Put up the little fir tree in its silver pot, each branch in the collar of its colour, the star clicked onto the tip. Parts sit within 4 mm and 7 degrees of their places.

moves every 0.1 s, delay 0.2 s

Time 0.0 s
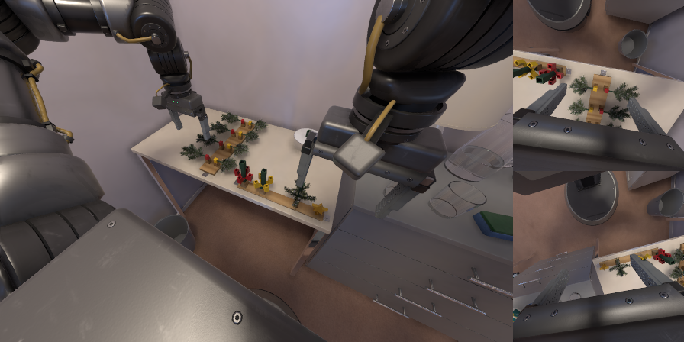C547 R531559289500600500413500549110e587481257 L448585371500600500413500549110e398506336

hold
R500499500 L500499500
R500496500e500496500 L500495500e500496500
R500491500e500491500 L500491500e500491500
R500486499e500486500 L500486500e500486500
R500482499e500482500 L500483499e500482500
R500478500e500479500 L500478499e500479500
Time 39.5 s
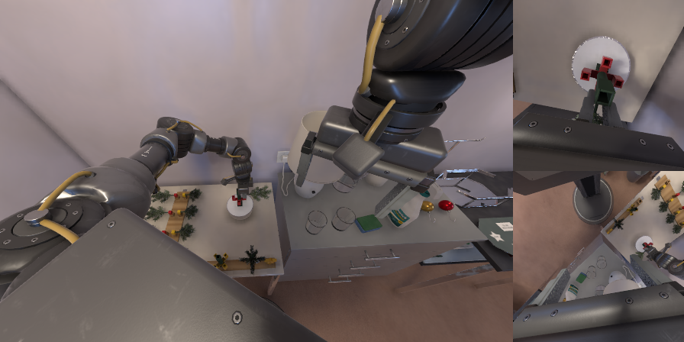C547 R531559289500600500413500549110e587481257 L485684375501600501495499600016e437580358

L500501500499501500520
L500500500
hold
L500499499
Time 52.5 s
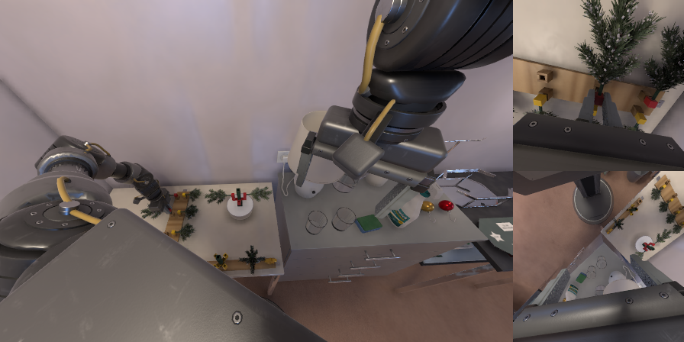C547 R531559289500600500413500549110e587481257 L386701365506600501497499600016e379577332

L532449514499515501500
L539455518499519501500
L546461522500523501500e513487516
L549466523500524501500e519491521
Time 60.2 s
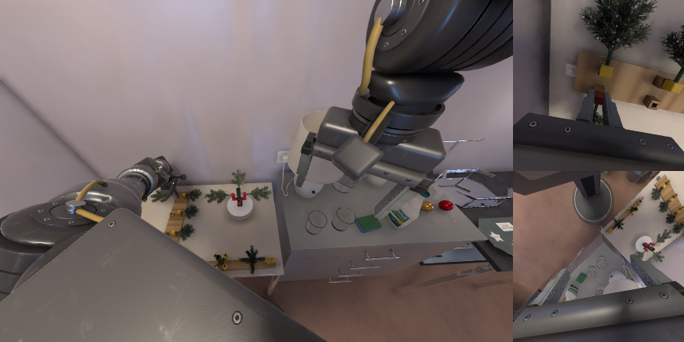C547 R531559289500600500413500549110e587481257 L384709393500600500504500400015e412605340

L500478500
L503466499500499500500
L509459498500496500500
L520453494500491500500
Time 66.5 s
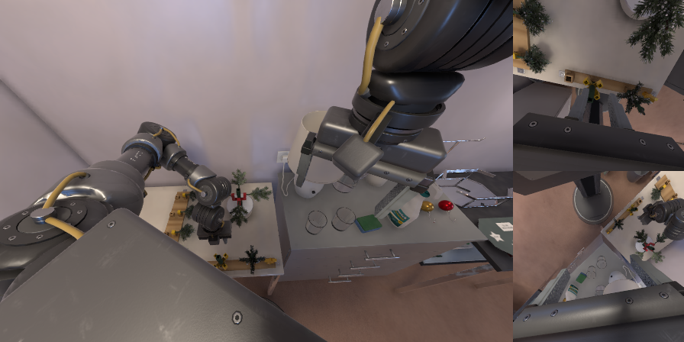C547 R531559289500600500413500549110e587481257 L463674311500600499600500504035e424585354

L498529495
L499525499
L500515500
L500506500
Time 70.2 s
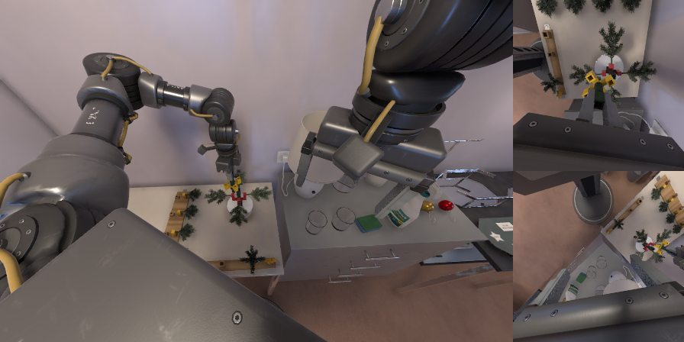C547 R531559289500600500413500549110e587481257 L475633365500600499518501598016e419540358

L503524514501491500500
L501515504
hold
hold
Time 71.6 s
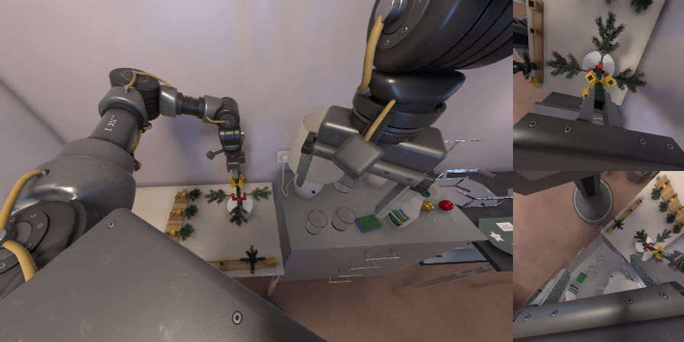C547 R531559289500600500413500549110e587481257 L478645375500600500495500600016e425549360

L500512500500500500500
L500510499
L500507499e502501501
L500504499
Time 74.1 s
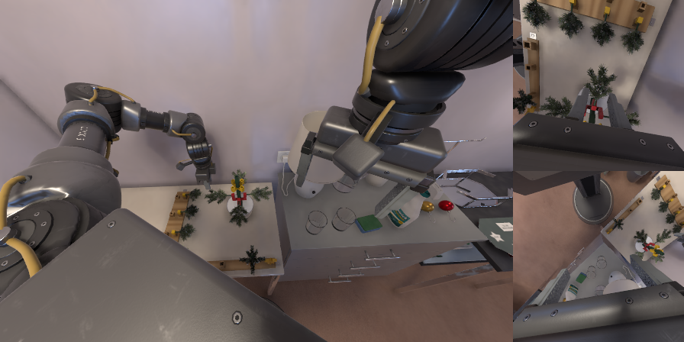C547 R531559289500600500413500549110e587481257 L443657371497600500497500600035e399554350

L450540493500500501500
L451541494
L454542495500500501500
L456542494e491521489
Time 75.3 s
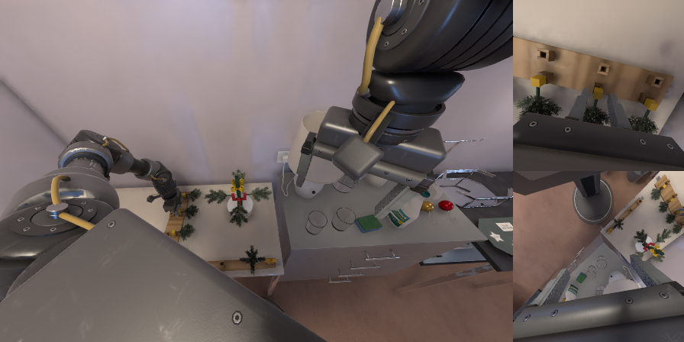C547 R531559289500600500413500549110e587481257 L397705366494600499496500600035e389580340

hold
hold
hold
L500499500500500500486
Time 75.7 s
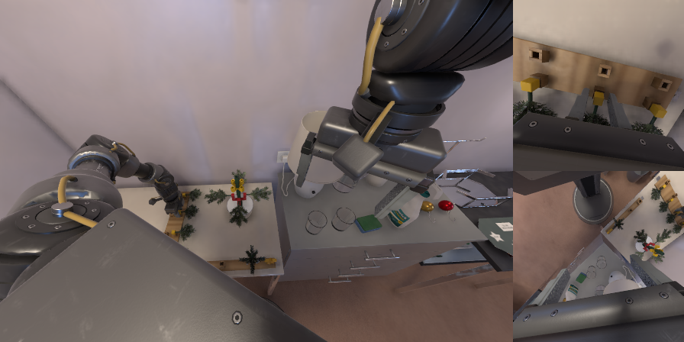C547 R531559289500600500413500549110e587481257 L397709366493600500496500600035e391583340

L500499499500501500474
hold
hold
hold
hold
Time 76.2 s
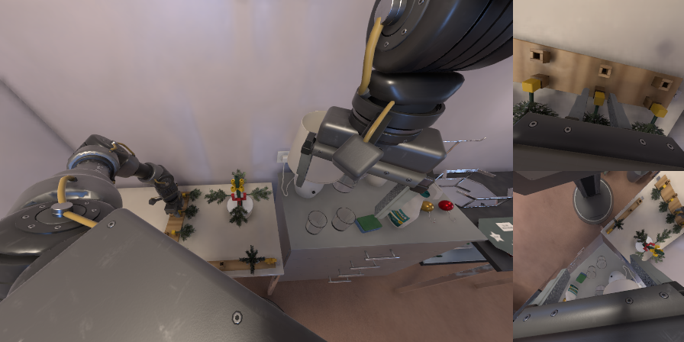C547 R531559289500600500413500549110e587481257 L397709365493600500497500600035e391583340

hold
hold
hold
L500498500
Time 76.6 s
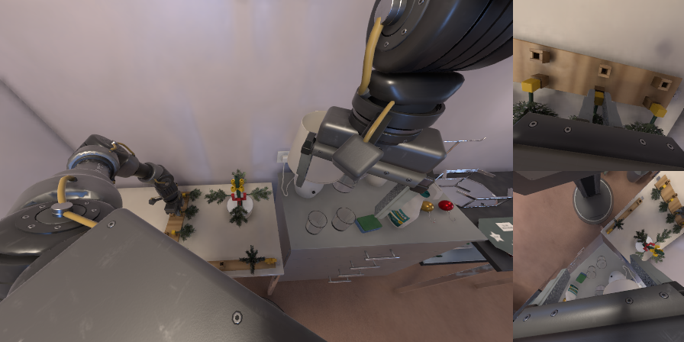C547 R531559289500600500413500549110e587481257 L397709365493600500497500600015e391583340

L500489499
L501477500
L501463500
L502454501500499500500
L505445503500498500500e479464492
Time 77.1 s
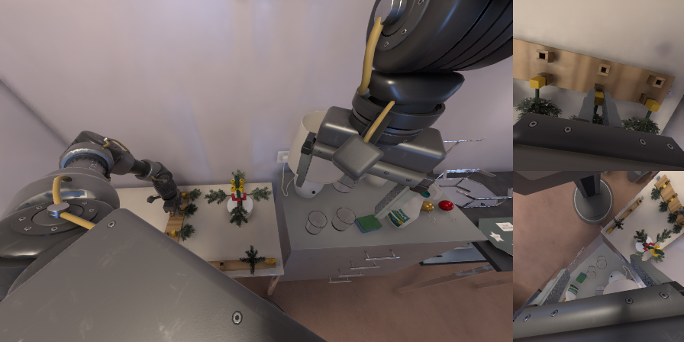C547 R531559289500600500413500549110e587481257 L397703365493600500497500600015e389580339

L510439507500497499500
L518438513500495499500
L524441519499493500500
L534449527499491500500
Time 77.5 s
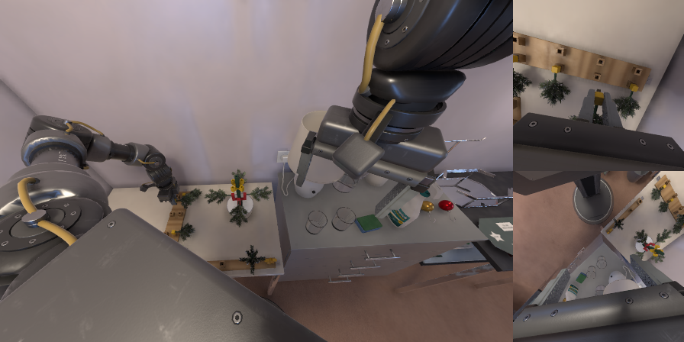C547 R531558289500600500413500549110e587481257 L399680367494600500494499600015e380566336

L541458532499489499500
L549468537500487499500
L552476538500486499500
L557480535500485499500e546494532
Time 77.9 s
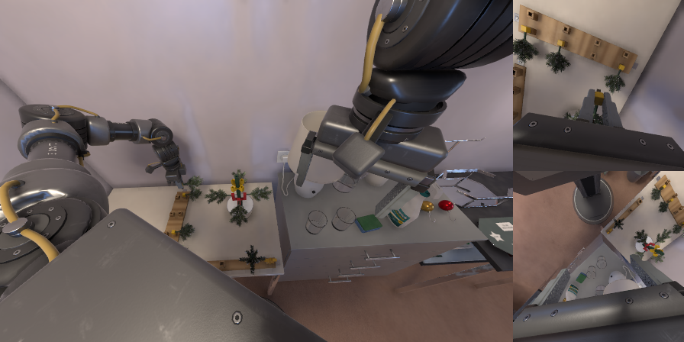C547 R531558289500600500413500549110e587481257 L413661378495600499481500598015e382560339

L559479528501484499500e546492530
L561479518501484499500
L563478509501484499500
L564478499501484498500e537487517
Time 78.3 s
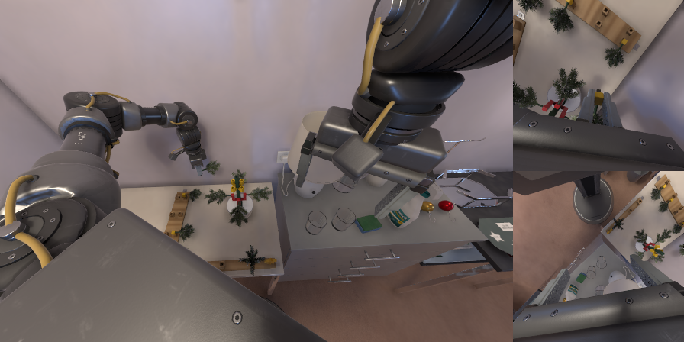C547 R531559289500600500413500549110e587481257 L435653390496600499461500592015e399558350

Re500500500 L564478490501484498500e536481514
L561481483501484498500e535482512
Re501499499 L560487479501484499500e536486510
L555499479500485499500e538493509
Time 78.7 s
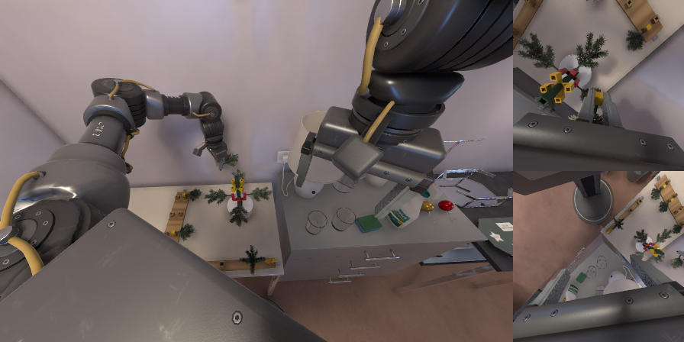C547 R531559289500600500413500549110e587481257 L461645389498600499442500581015e414553357

L547512481500487499500e536505507
L531518488500492499500e524511505
L515522494500496499500e514512503
L503516499e504510501
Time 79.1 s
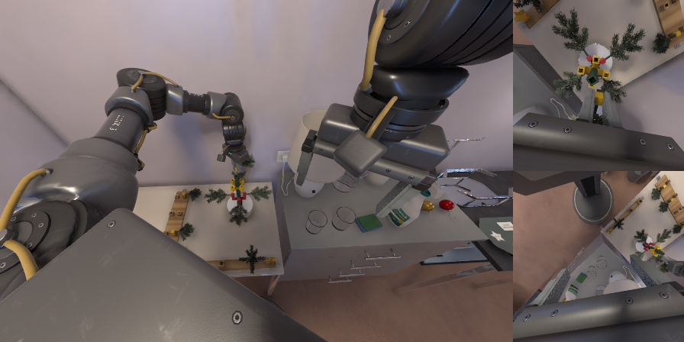C547 R531558289500600500413500549110e586480256 L481645381499600500428500569015e428549361

L499508500e500505500
hold
hold
hold
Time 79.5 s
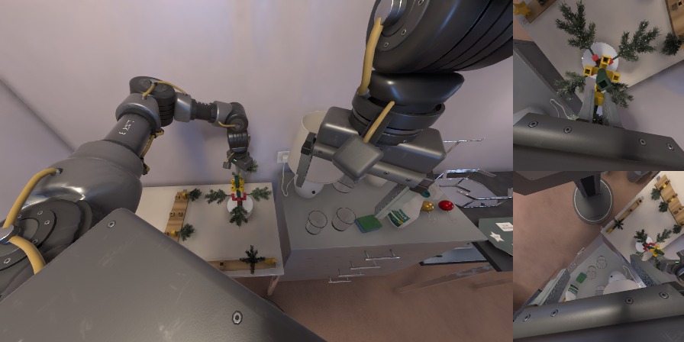C547 R531559289500600500413500549110e587481257 L483651380500600500426500567015e432554361

hold
hold
hold
L499505499
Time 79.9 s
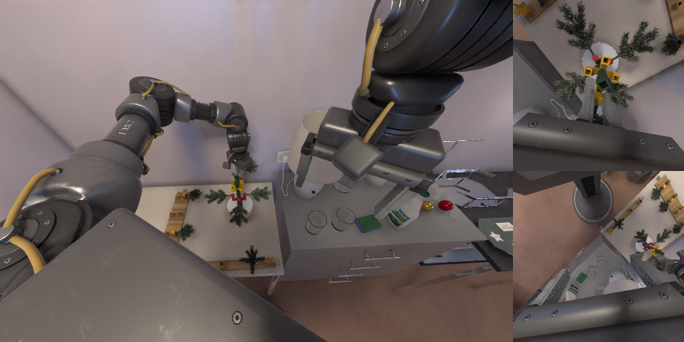C547 R531559289500600500413500549110e587481257 L483651380500600500426500567015e432554361

L500510499
L500514499
L501514500
L500513500
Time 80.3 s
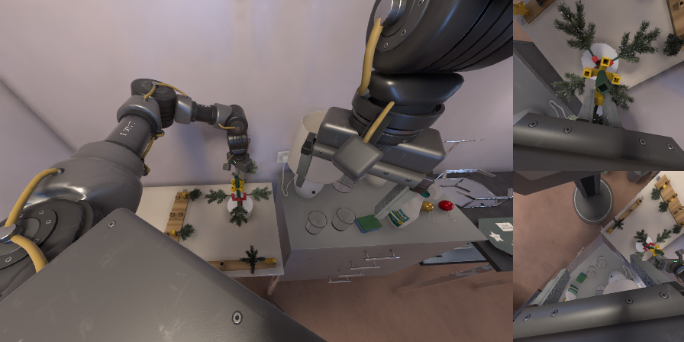C547 R531559289500600500413500549110e587481257 L483654380500600500426500568015e432555361

L500510500
hold
hold
hold
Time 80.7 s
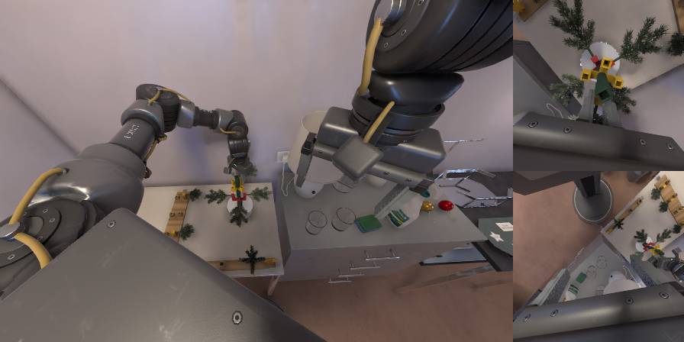C547 R531559289500600500413500549110e587481257 L483658380500600500426500567015e433558361

L500501499500500500520
L500500500
hold
L500499500
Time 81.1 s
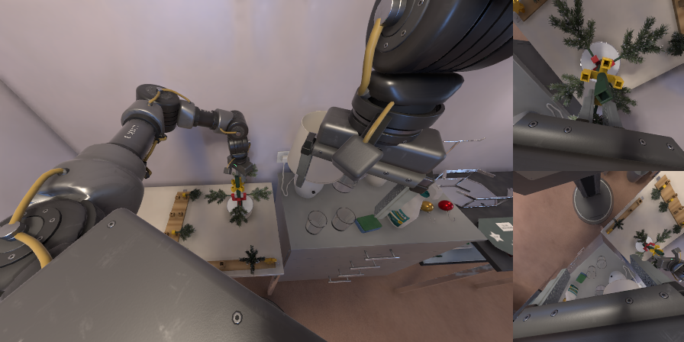C547 R531559289500600500413500549110e587481257 L483658380500600500426500568018e433559361

L500498499
L500496499
L500487500
L499475500
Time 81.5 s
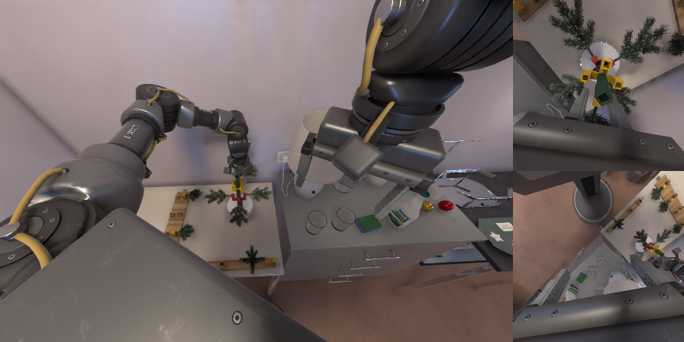C547 R531559289500600500413500549110e587481257 L483658380500600500426500567035e433558361

L491462501500502500500
L480457502500505501500e478471496
L462471505499510501500e468479493
L447491507499514501500e462489490
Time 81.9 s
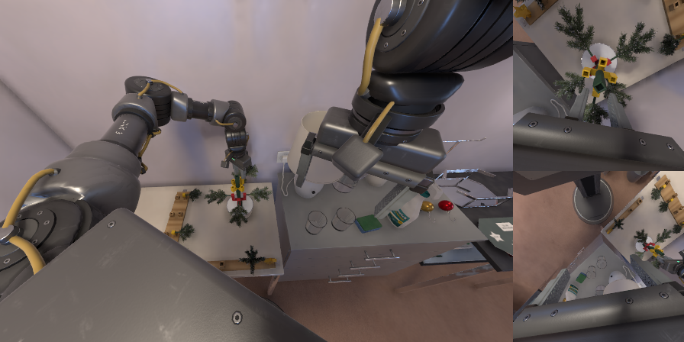C547 R531559289500600500413500549110e586481257 L480647380500600500427500569035e430553361

Re500501500 L439512508499515501500
L441523509499515501500
L442531508499515502500
L446532508499515501500
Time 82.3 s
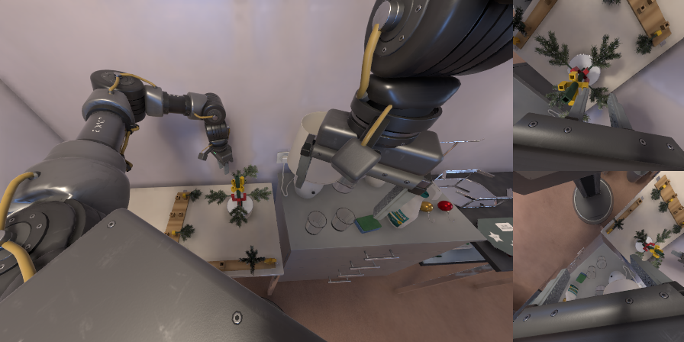C547 R531559289500600500413500549110e587480258 L461645383499600499441500581035e416548358

L447535506500514501500e477512490
L448536507500514501500
L449538507500514502500e485520491
L450540507500513502500e487524491
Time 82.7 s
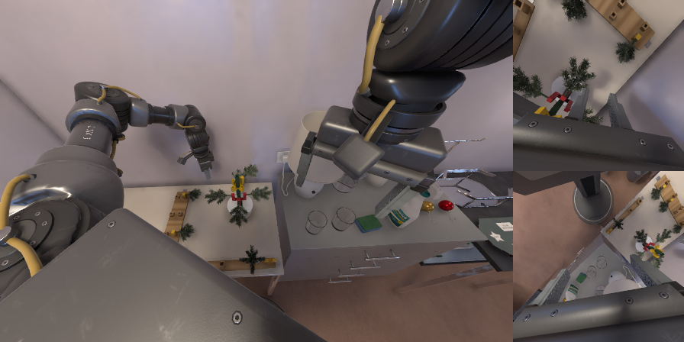C547 R531559289500600500413500549110e587481257 L439658386497600498458500591035e404554353

L451542507500513501500
L452543507500513501500
L454543506500512501500e499529494
L457543506501511501500
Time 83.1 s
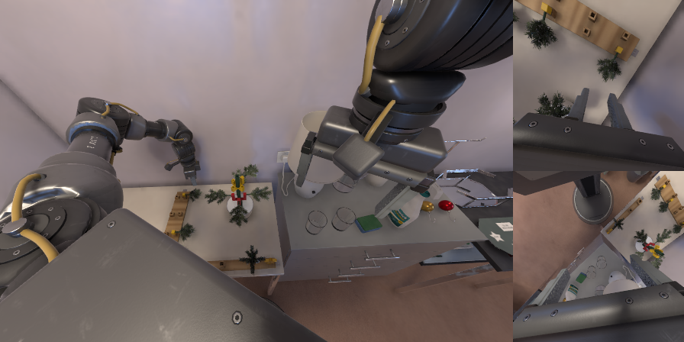C547 R531559289500600500413500549110e587481257 L419674389495600498475501597035e400562350

L460543505501511501500
L465543505501510501500
L474542504500507501500
L483541503500505501500
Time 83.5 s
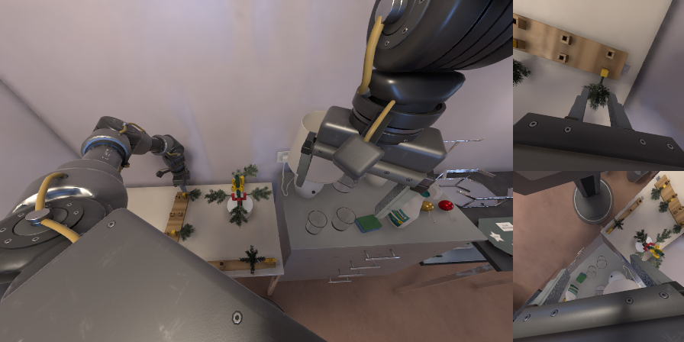C547 R531559289500600500413500549110e587481257 L402691392494600499491500600035e401575349

L493534501
L498526500
L501515500
hold
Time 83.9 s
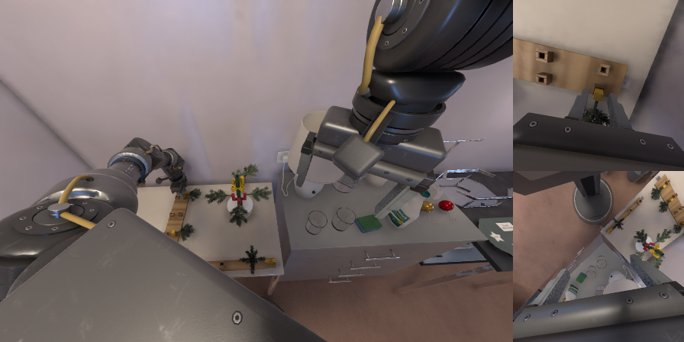C547 R531559289500600500413500549110e587481257 L396706393493600499497501600035e410591347

hold
hold
hold
hold
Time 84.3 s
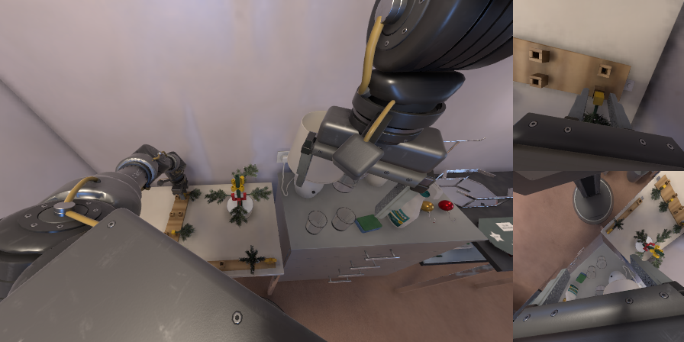C547 R531559289500600500413500549110e587481257 L396709393493600500497500600035e414597346

L500499500500500500485
L500499500500500500474
hold
hold
hold
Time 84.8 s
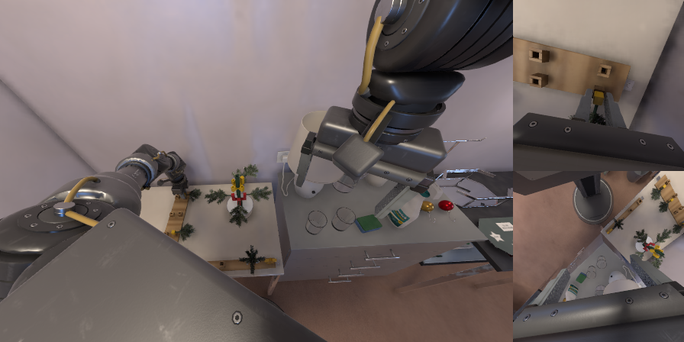C547 R531559289500600500413500549110e587481257 L396709393493600500497500600017e414597346

L500498500
L500489500
L501477500
L502464499500501499500
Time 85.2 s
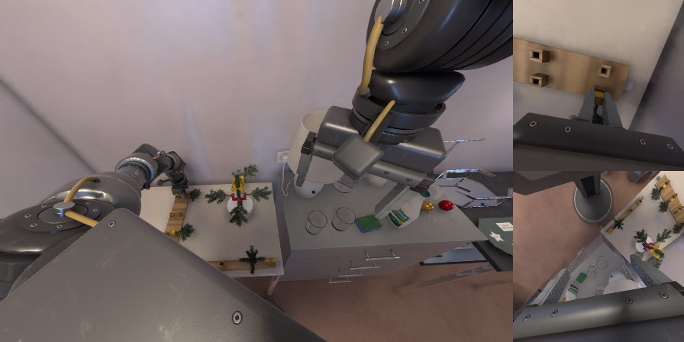C547 R531559289500600500413500549110e587481257 L396708393493600500497500600016e414596346

L505455500500504499500
L511446500500511499500
L519441500500517500500
L528439500499524499500
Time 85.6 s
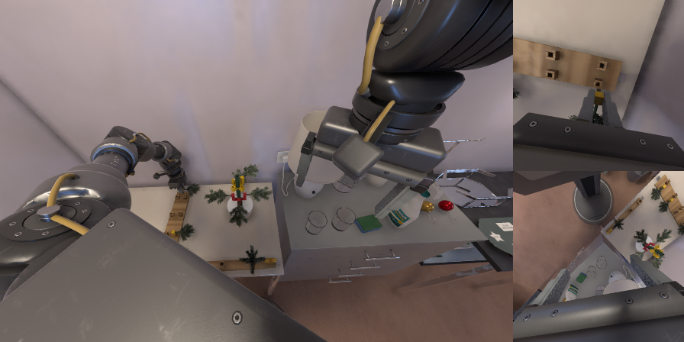C547 R531559289500600500413500549110e587481257 L397694393493600500500500600016e404582348

L535442501499530499500
L540447501499535499500e492471499
L544450501499538499500e498475501
L546455499499540499500e503478504
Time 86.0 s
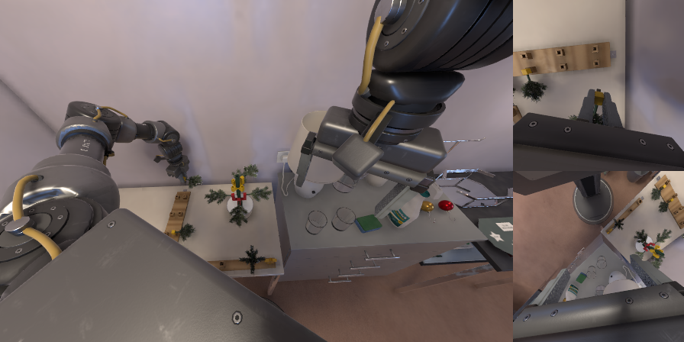C547 R531559289500600500413500549110e587481257 L409670394495600503535499594016e394563348

L546459497499540500500
L547465493499541500500
L547470490498540499500
L547476486498540499500
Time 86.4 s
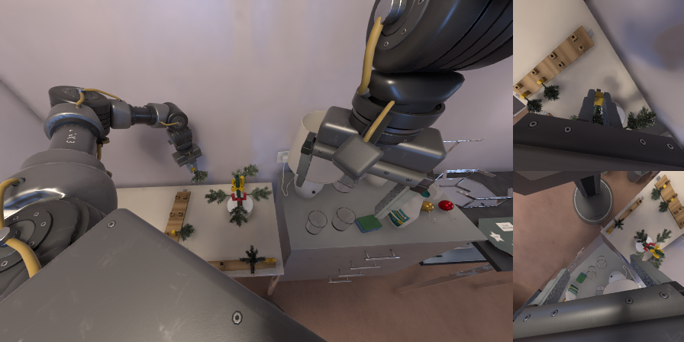C547 R531559289500600500413500549110e587481257 L426653393497600504578500562016e395554348

L547481483498540500500
L547487479499540500500
L547492476498540500500e524488511
L547497473498540500500
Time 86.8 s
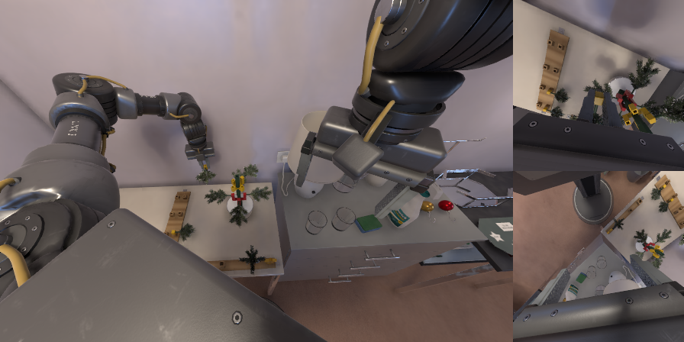C547 R531559289500600500413500549110e587481257 L445644387499600503599500512016e400548351

L546502472498539500500
L545508472499538500500
L541513475499535500500
L529518482499525500500
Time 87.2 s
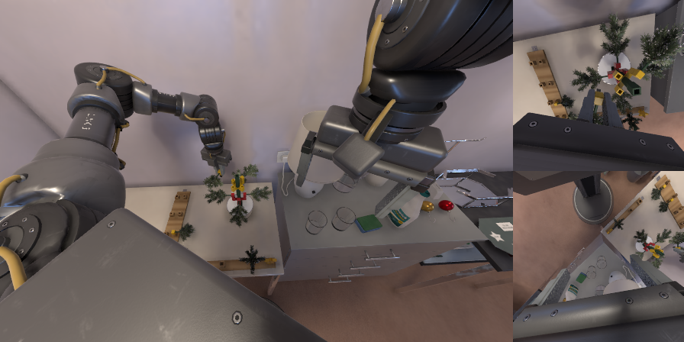C547 R531558289500600500413500549110e587481257 L463643376500600501591500458016e411545356

L516520490499514500500
L505515496
hold
hold
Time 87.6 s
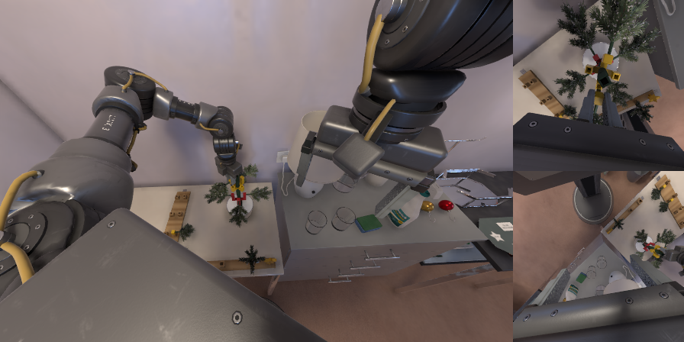C547 R531558289500600500413500549110e586481257 L473650369500600500574500433016e421548359

hold
hold
hold
hold
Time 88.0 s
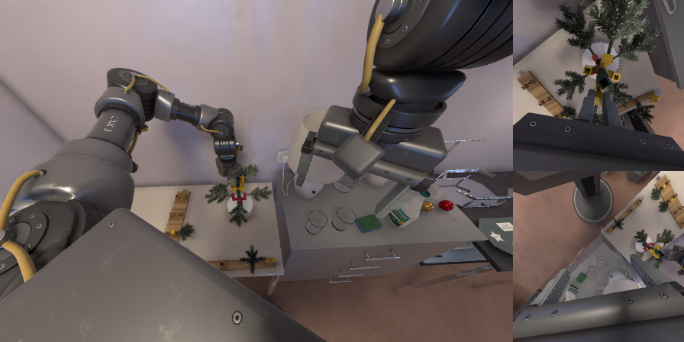C547 R531558289500600500413500549110e587481257 L473651369500600500574500433016e423549359

hold
hold
L501503501499501501500
L502507502497501503500
L502512502
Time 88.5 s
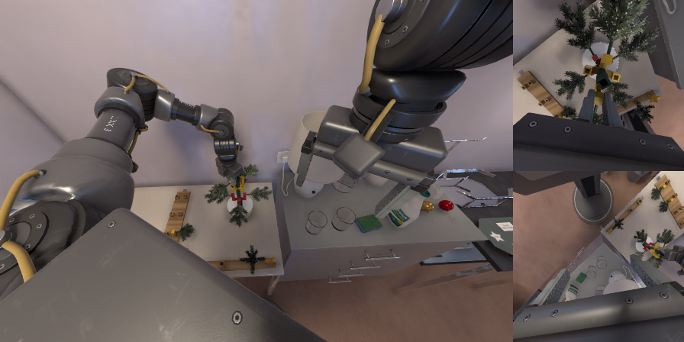C547 R531558289500600500413500549110e587481257 L473651369500600500574500433016e422549359

L502514502
L500514500
L499511500e503504501
L499506499
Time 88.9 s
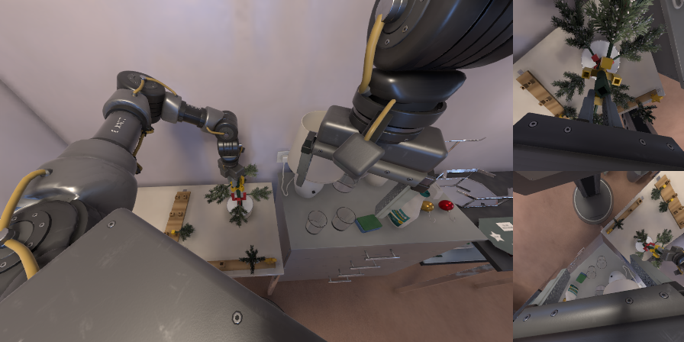C547 R531558289500600500413500549110e586481257 L473655370497600497573500432016e426551360

hold
hold
hold
hold
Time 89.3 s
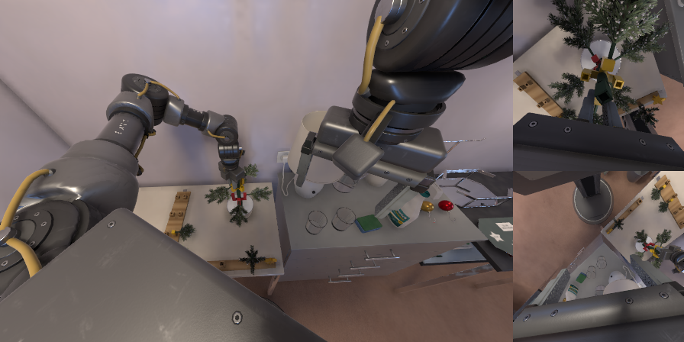C547 R531559289500600500413500549110e587481257 L474658370497600497574500432016e427553361

hold
hold
L500500500500500500520
hold
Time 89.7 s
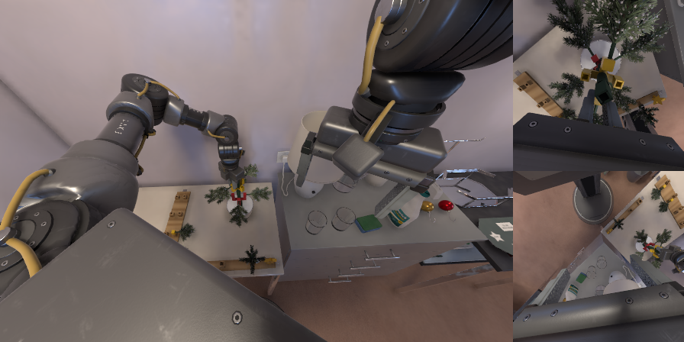C547 R531559289500600500413500549110e587481257 L473658370497600497573500432016e427552360

L500499500
L500498500
hold
L500496500
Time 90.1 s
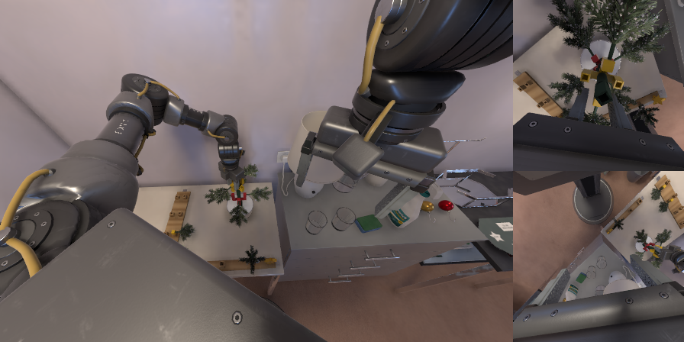C547 R531559289500600500413500549110e587481257 L473658370497600497573500432036e427552360

L499487499
L495476497500502500500
L480470491500506500500
L461469483500511501500
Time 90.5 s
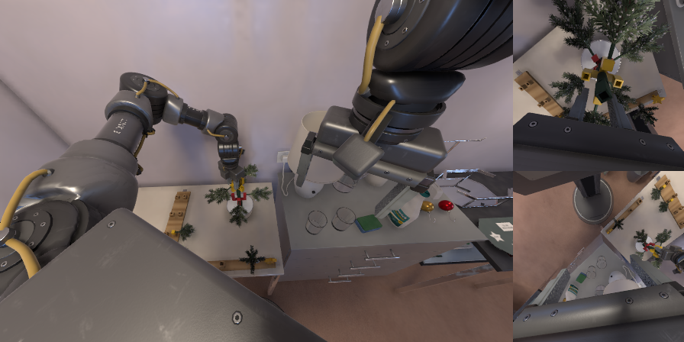C547 R531559289500600500413500549110e587481257 L473655370497600497573500432036e426551360

L448472477499515501500
L443476475499517501500
L440485474499518500500e440493470
L439494473499518501500
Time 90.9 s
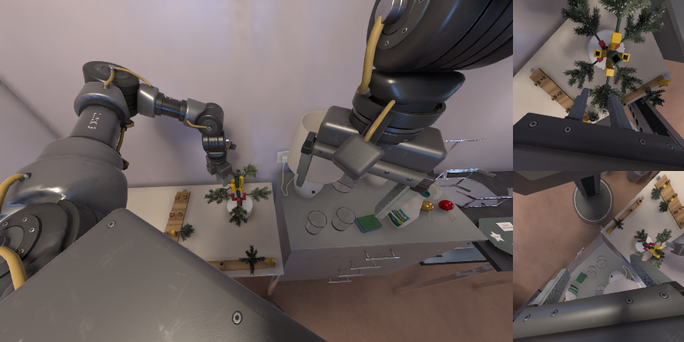C547 R531559289500600500413500549110e586481257 L460644365496600498564501423036e411544356

L440508473499518501500
L444520474499518501500
L447532476499516501500e455530463
Re499500498 L450539478500515501500e462531463
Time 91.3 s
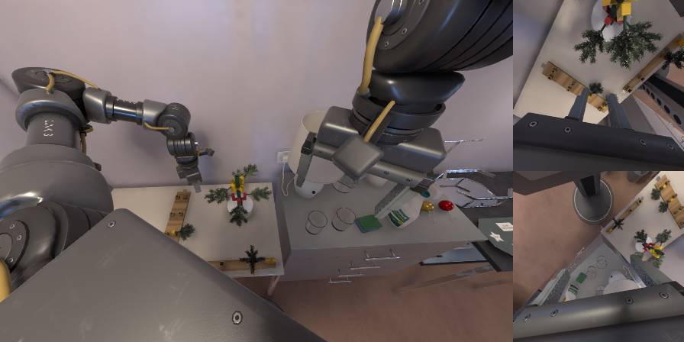C547 R531559289500600500413500549110e587481257 L437641355495600498543500410036e388544343

Re499498499 L454545480500514501500e470527467
L457548482500513501500e479519472
L462550484500512501500e486514481
L467551486500510500500e493511489
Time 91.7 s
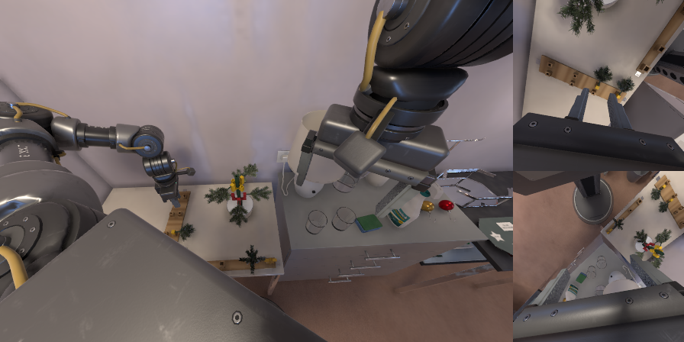C547 R531558289500600500413500549110e587480256 L417655346494600499523500403036e372555329

L474552489500508500500e501514499
L478553491500507500500e507518506
L485553493501505500500
L489552495501503500500
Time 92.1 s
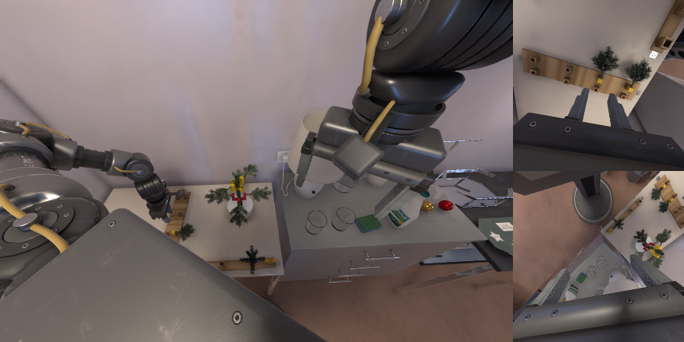C547 R531559289500600500413500549110e587480257 L403676341493600499509500400036e369561325

L493550496501502500500
L497546498e518532510
L499537499500501500500
L500528499
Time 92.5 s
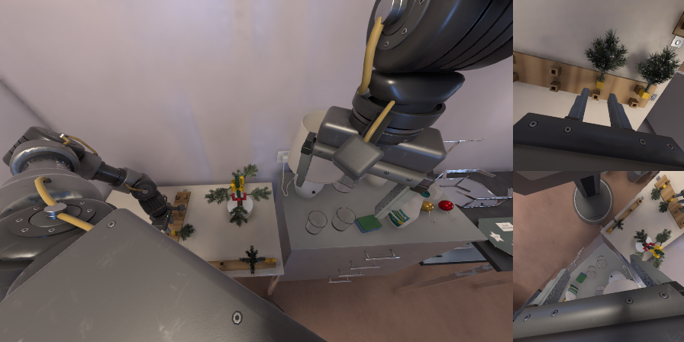C547 R531559289500600500413500549110e587480257 L398697339493600500504500400036e376571330

L500515500
hold
hold
L501499500
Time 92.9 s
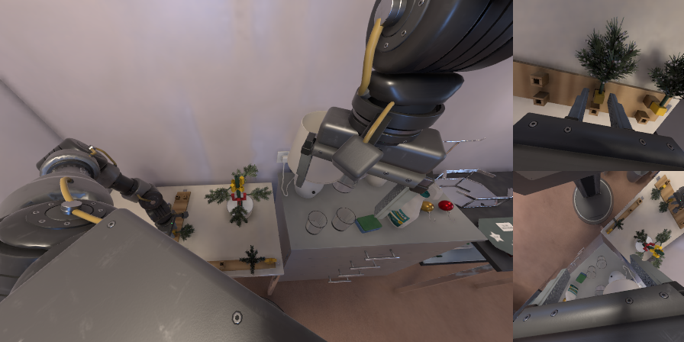C547 R531559289500600500413500549110e587480257 L398709338493600500503500400036e381581332

hold
hold
L501500500500500500485
L501499500500499500473
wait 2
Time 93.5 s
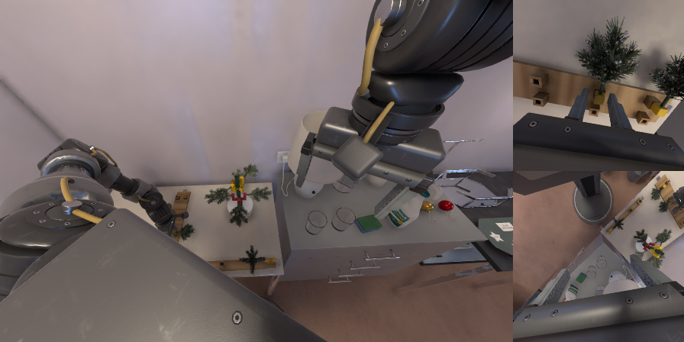C547 R531559289500600500413500549110e587480257 L398709338493600500503500400035e381581332

L501500500
L501499500
L501490500
L501478500
